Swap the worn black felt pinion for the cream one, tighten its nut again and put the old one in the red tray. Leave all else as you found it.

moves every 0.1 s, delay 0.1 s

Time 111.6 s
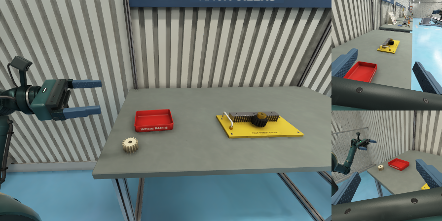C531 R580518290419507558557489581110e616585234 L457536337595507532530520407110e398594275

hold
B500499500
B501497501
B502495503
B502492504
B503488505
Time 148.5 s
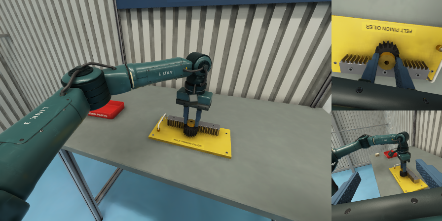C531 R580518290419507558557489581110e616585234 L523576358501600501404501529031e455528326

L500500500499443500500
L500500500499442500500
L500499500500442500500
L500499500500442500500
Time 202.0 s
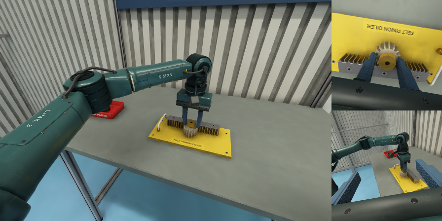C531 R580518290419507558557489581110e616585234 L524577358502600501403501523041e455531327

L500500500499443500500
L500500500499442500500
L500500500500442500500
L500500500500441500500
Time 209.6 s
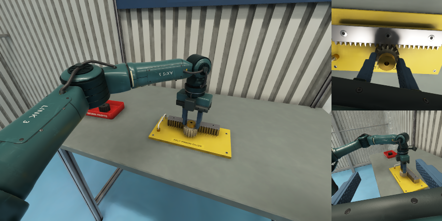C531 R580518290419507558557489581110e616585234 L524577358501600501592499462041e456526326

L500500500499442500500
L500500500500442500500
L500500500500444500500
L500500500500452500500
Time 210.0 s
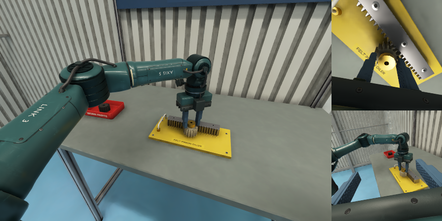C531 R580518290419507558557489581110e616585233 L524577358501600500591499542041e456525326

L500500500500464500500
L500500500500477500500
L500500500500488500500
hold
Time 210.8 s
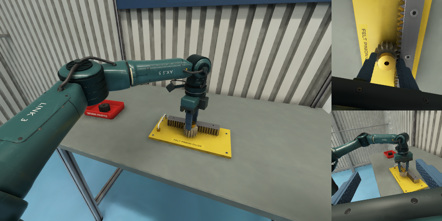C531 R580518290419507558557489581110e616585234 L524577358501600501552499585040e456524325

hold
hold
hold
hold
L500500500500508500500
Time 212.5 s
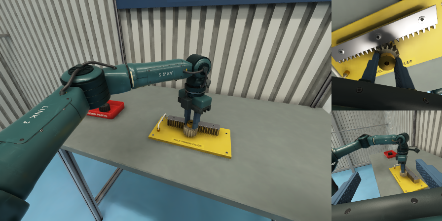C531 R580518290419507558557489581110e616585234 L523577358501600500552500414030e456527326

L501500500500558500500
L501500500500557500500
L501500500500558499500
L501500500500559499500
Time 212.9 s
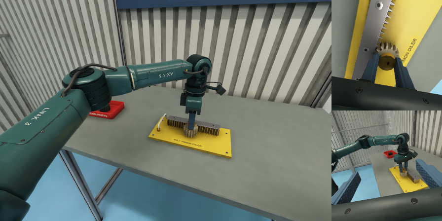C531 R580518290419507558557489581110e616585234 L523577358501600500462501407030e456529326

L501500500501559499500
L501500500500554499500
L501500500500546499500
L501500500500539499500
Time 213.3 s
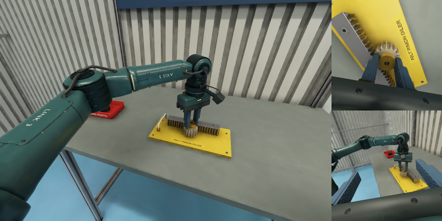C531 R580518290419507558557489581110e616585234 L523577358501600501408501460030e456530326

L501500500500535499500
L501500500500531499500
L501500499500526499500
L501500499500522499500
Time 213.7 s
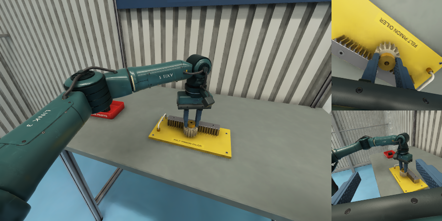C531 R580518290419507558557489581110e616585234 L523577358501600501400501499030e456531326

L500500500500518499500
L500500500500515499500
L500500500500512499500
L500500500500509500500
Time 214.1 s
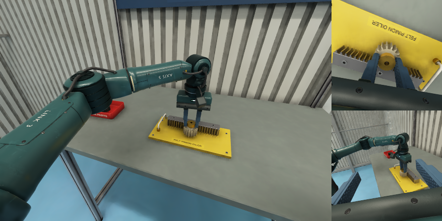C531 R580518290419507558557489581110e616585234 L523577358501600501402501521031e455531327

hold
hold
L500500499500502500515
hold
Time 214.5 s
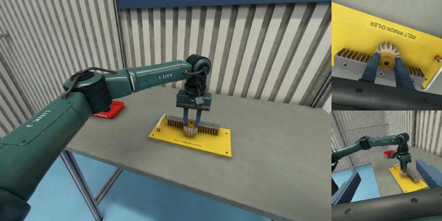C531 R580518290419507558557489581110e616585234 L523577358501600501403501525031e456531327

hold
L500500501
L500499501
L500494500
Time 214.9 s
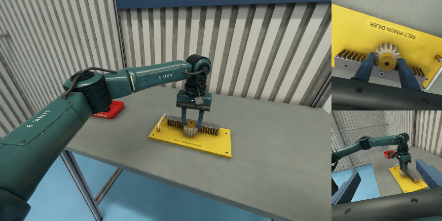C531 R580518290419507558557489581110e616585234 L524577358501600501404501527046e455531327

L499487500501500500534
L497475499502500499500
L492467498503500497500
L482465497508500494500
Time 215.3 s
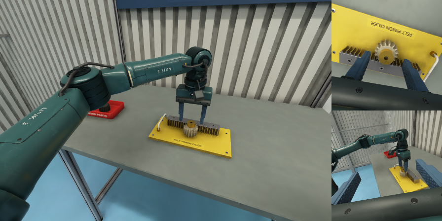C531 R580518290419507558557489581110e616585234 L523570357502600503404502527068e455528326

L473471495512500492500e452487497
L468474494514499490500e443489493
L468476494514499489500
L471479494513500490500
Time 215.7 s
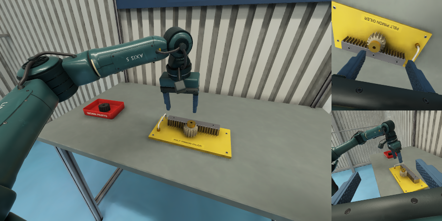C531 R580518290419507558557489582110e616585234 L512558355514597520404509527080e437523325

L473482495512500492500
L481487496508500494500
L489491497505500496500
L495496499
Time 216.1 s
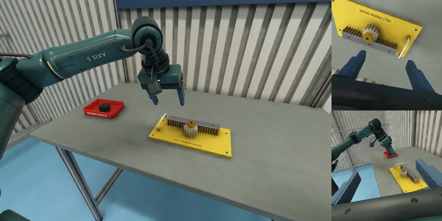C531 R580518290419507558557489582110e616585234 L502551353525591534406515529080e420522320

hold
hold
hold
hold
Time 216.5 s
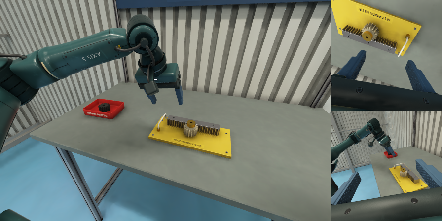C531 R580518290419507558557489581110e616585234 L501550353526590535406515529080e418523319

hold
hold
hold
hold
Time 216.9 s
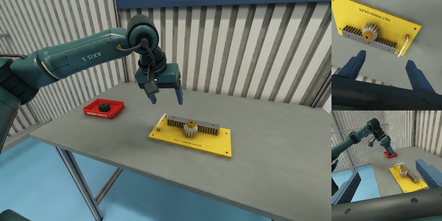C531 R580518290419507558557489581110e616585234 L501550353525590535406515529080e418523319

hold
hold
hold
hold
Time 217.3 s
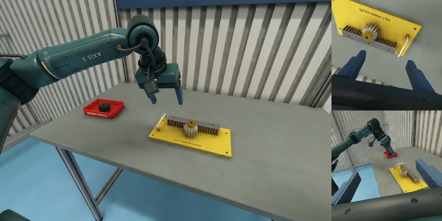C531 R580518290419507558557489581110e616585234 L501550353525590535406515529080e418523319

done
